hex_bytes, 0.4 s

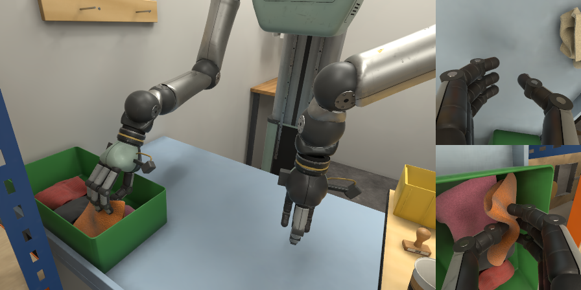R -230 396 479, -29 85 -44, -47 -53 -71, 7, tips 0 -7 142, 23 8 144, 0 17 147, -23 9 145. L 184 397 423, -2 100 -4, -31 -4 -95, 26, tips 0 23 145, 23 -21 147, 0 -21 147, -23 -21 147. Base. Camera 506, 2 44 90, 100 -5 0

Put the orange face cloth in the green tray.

8136D4808947801808FFF800800800800800800800800800800800800800800800800800800CA1800800800800800800800800800800800800800800800
